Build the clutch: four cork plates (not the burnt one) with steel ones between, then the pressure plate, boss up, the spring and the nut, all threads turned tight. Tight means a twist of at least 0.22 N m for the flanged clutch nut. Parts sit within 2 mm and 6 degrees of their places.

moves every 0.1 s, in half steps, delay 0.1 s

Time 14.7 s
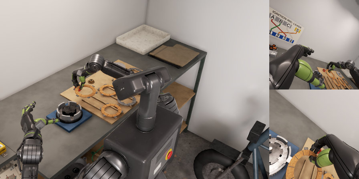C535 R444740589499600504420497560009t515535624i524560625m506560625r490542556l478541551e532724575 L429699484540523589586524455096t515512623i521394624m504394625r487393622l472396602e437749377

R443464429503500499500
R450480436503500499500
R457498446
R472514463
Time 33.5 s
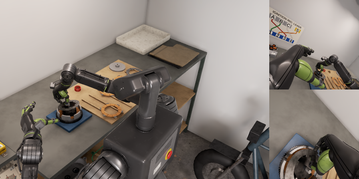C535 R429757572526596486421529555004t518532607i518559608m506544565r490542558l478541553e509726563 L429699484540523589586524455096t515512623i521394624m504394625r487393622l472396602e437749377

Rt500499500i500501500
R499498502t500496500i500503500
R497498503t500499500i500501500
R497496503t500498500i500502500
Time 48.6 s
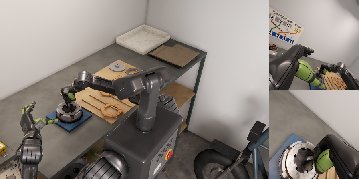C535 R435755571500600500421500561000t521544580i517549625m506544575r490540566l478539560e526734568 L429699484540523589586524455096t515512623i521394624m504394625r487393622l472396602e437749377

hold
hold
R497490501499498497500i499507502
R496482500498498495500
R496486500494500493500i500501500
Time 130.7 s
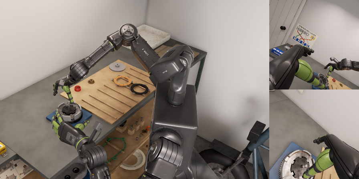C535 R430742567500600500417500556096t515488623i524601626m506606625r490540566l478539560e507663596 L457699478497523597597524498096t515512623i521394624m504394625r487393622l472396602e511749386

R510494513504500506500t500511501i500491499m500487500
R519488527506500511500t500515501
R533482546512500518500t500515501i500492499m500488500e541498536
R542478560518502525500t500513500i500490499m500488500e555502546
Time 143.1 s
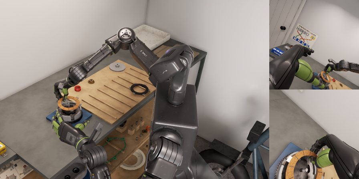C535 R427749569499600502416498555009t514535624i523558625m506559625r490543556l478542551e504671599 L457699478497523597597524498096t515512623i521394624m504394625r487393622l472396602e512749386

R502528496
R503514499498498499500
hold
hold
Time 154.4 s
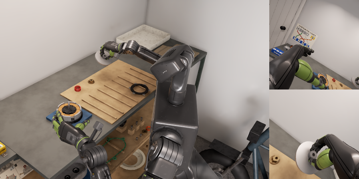C535 R473728654461584537427447543018t515529624i523561625m505562625r490542556l478542551e582726619 L457699478497524597597524498096t515512623i521394624m504394625r487393622l472396602e512749386

R454466401520494519500
R454474401514494512500
R453482399507494505500e454448529
R454490397498492495500t502532487r500501499e442408537
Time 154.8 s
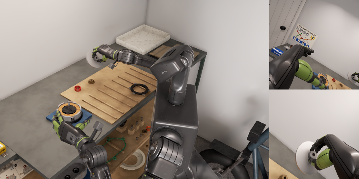C535 R463722633449573545433433533018t515529624i523561625m505562625r490542556l478542551e574722622 L457699478497524597597524498096t515512623i521394624m504394625r487393622l472396602e512749386

R455498398490492487500
R461504404486496481500e417334524
R465508410482496475500e410328498
R465514406477494471500e404350476
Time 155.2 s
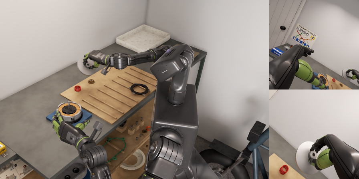C535 R454723612456582537425444534018t514529624i523561625m505562625r490543556l478542551e556689626 L457699478497524597597524498096t515512623i521394624m504394625r487393622l472396602e511749386

R465512406477496471500e402374460
R463516401477496471500e401400451
R460516402475494470500e405426446
R462514402475494470500e412446445
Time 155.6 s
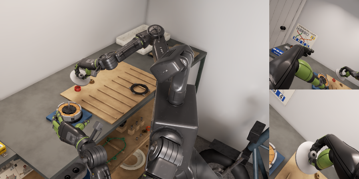C535 R446728590475594521414468539018t514529624i523561625m505562626r490543556l478542551e535666616 L457700478497524597597524498096t515512623i521394624m504394625r487393622l472396602e512749386

R464516403477494471500e415470448
R466522408478494474500e421488450
R469528418481496477500e428496453
R477532439488498487500
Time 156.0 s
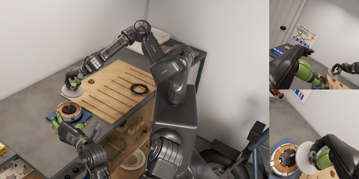C535 R439733569495600504408494538018t514529624i523561625m505562626r490543556l478542551e518662605 L457700478497523597597523498096t515512623i521394624m504394625r487393622l472396602e511749386

R487532464493498495500
R495520485498498499500
hold
hold
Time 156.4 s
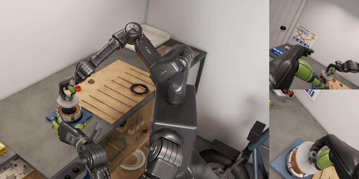C535 R436739562500600500407500537018t514529624i523561625m505562626r490543556l478542551e512663601 L457699478497523597597524498096t515512623i521394624m504394625r487393622l472396602e512749386

hold
hold
hold
hold
R503496503
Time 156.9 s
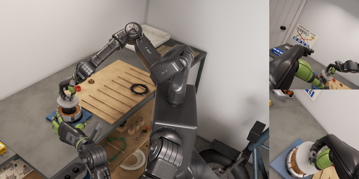C535 R436739562500600500407500537018t514529624i523561625m505562626r490543556l478542551e513663601 L457700478497523597597523498096t515512623i521394624m504394625r487393622l472396602e512749386

hold
hold
hold
R503504497502500501500
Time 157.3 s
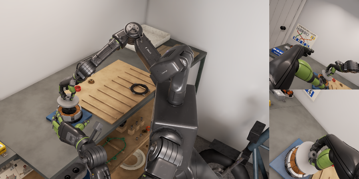C535 R436739562500600500407500537018t514529624i523561625m505562626r490543556l478542551e513663602 L457699478497523597597524498096t515512623i521394624m504394625r487393622l472396602e512749386

R505512498
R506516496504500500500
R505514498
hold
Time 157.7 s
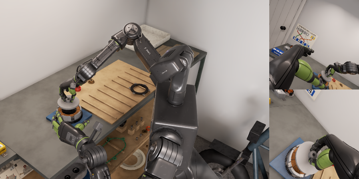C535 R437743562500600503407499537018t514529624i523561625m505562626r490543556l478542551e511664601 L457699478497523597597524498096t515512623i521394624m504394625r487393622l472396602e512749386

R504500500
hold
hold
R500500500
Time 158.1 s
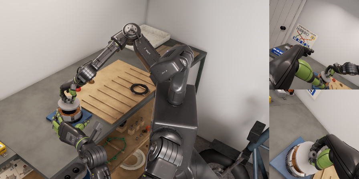C535 R437743562500600503407499537018t514529624i523561625m505562626r490543556l478542551e511664601 L457699478497523597597524498096t515512623i521394624m504394625r487393622l472396602e512749386

R500504500
R502506501501500503500
R502504501
R502502501
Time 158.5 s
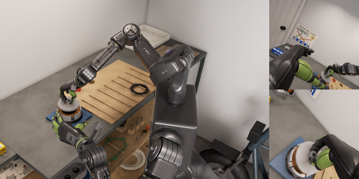C535 R437745562499600503407498537018t514529624i523561625m505562626r490543556l478542551e511665601 L457700478497523597597523498096t515512623i521394624m504394625r487393622l472396602e512749386

hold
hold
hold
R503506499
R503518499
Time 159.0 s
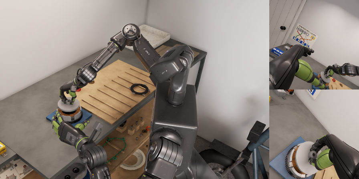C535 R437746562499600503407498537018t514529624i523561625m505562626r490543556l478542551e510665601 L457699478497523597597524498096t515512623i521394624m504394625r487393622l472396602e512749386

R503524499
R502524501
R503522499
R504520500
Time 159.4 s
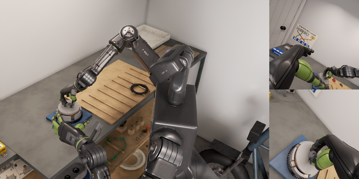C535 R437752562499600503407498537018t514529624i523561625m505562626r490543556l478542551e508668600 L457700478497523597597523498096t515512623i521394624m504394625r487393622l472396602e512749386

R504510500
R502502501501500498500
hold
hold
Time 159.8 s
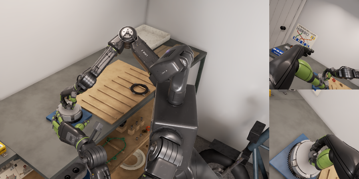C535 R437753562500600503407498537018t513529624i523561625m505562626r490543556l478542551e507668600 L457699478497523597597524498096t515512623i521394624m504394625r487393622l472396602e512749386

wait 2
Rt502517495i499492497m501491496
Rt499500500i500499500m500499500
Rt500498500i500502500m500502500
Rt500496500i500504500m499504500
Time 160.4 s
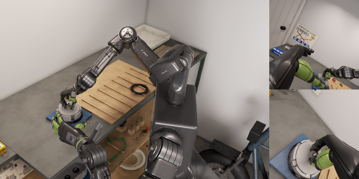C535 R437753562500600503407498537021t513526624i523562625m505564626r490543556l478542551e507668600 L457699478497523597597524498096t515512623i521394624m504394625r487393622l472396602e512749386

Rt501491500i500511500m500511500r500499502l500499501
Rt502489500i500513500m501513499r501497503l501497503
Rt502494500i500509500m501508499r500498506l501498505
Rr500499504
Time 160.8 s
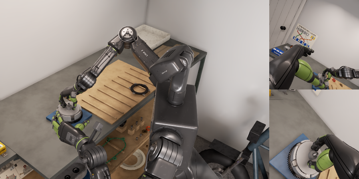C535 R437753562500600503407498537043t515517624i523574625m505576625r490540559l479539554e507668600 L457699478497523597597524498096t515512623i521394624m504394625r487393622l472396602e512749386

Rr500500503l500500502
Rm501499500r500500502l500501503
R502492501t500499500i501502500m501501500r500500502
R502482501r500500502
R503468499r500500502l500500501
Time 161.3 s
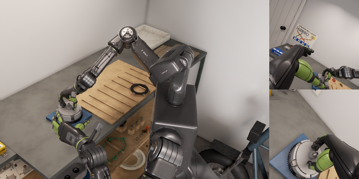C535 R437752562500600504407498537043t515517624i524576625m506576625r490540563l478540558e508667600 L457699478497523597597524498096t515512623i521394624m504394625r487393622l472396602e512749386

R503456499r500500502
R502454501r500500502l500499501
R502462501
R503476499
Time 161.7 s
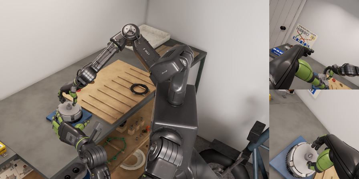C535 R437744562500600503407498537045t515517624i524577625m507577625r490540565l478539559e511663600 L457699478497523597597524498096t515512623i521394624m504394625r487393622l472396602e512749386

R501488498l501500501
hold
R502498501
hold
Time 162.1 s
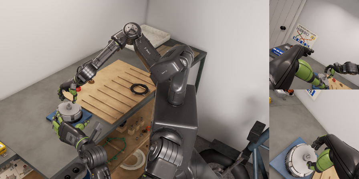C535 R437742562500600504407498537045t515517624i524577625m507577625r490540566l479539560e511663600 L457700478497523597597523498096t515512623i521394624m504394625r487393622l472396602e512749386

hold
R501492513501500507500t500494500i500506500m500506500
R501484529505500513500
R504474549509498521500
R504466564510498528500e554516548
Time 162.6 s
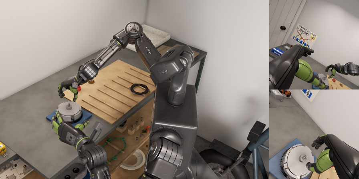C535 R437739568491599507408489536055t515512624i524582625m507582625r490540566l479539560e516663604 L457699478497523597597524498096t515512623i521394624m504394625r487393622l472396602e512749386

R504460575511498532500
R503460581512498533500
R502464585512498533500
R503472588510496528500
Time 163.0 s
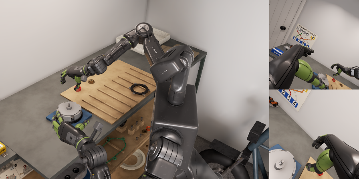C535 R436731586466593515413463533056t515511624i524583625m507583625r490540566l479539560e531670616 L457699478497523597597524498096t515512623i521394624m504394625r487393622l472396602e512749386

R507498589503496508500
R507526589496498488500
R509544579489498474500
R509552568487498469500
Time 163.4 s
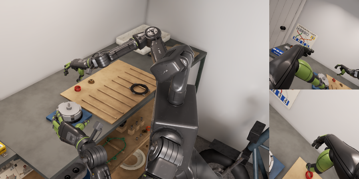C535 R437735605471595512410469532056t515511624i524583625m507583625r490540566l479539560e541676621 L457699478497524597597524498096t515512623i521394624m504394625r487393622l472396602e512749386

R509552562486498466500
R508554559486498466500e475494492
R506556559490498472500e472506495
R508558555491498479500e471514497
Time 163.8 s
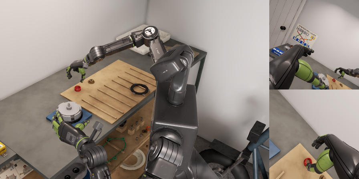C535 R439748618494600502405494532056t515511624i524583625m507583625r490540566l479539560e536675620 L457699478497523597597523498096t515512623i521394624m504394625r487393622l472396602e512749386

R508550540494498489500
R505536524
R504516512
R502502501502500501500
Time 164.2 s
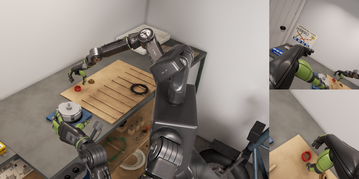C535 R440757625499600499405500531056t515511624i524583625m507583625r490540566l479539560e533678620 L457699478497524597597524498096t515512623i521394624m504394625r487393622l472396602e512749386

hold
hold
hold
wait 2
R502496496
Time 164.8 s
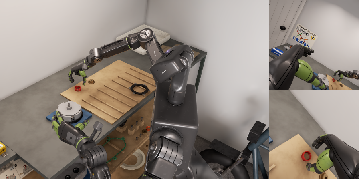C535 R440757624499600500405499531056t515511624i524583625m507583625r490540566l479539560e533678620 L457699478497524597597524498096t515512623i521394624m504394625r487393622l472396602e512749386

hold
hold
hold
R501510498
R501522498
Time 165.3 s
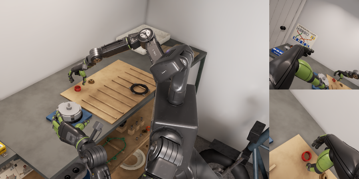C535 R440757624499600500405499531056t515511624i524583625m507583625r490540566l479539560e533678620 L457699478497524597597524498096t515512623i521394624m504394625r487393622l472396602e512749386

R501530498501500498500
R501534498
R501532498
R501524498
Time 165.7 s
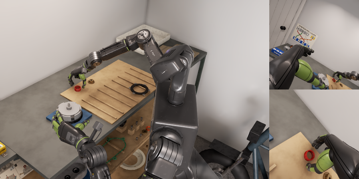C535 R439763624500600500405500531056t515511624i524583625m507583625r490540566l479539560e530679619 L457700478497524597597523498096t515512623i521394624m504394625r487393622l472396602e512749386

R501512498
hold
hold
hold
